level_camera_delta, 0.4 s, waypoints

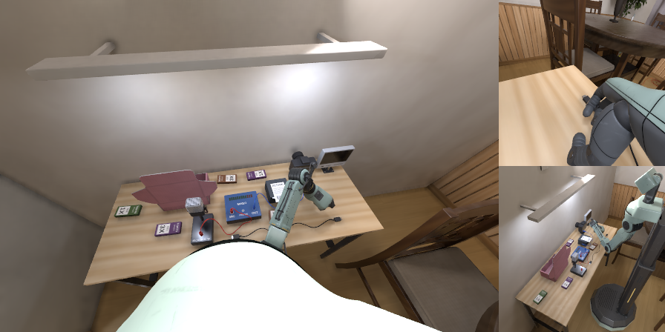R 366 779 421, 24 91 33, 72 6 -69, 20, tips 22 29 128, 22 84 131, 8 52 90, -13 49 80. Base. Camera 852, 0 77 64, 100 0 0

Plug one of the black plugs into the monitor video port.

R535518451499550492501t500500500i500500500m500501500r500500500 B500500500
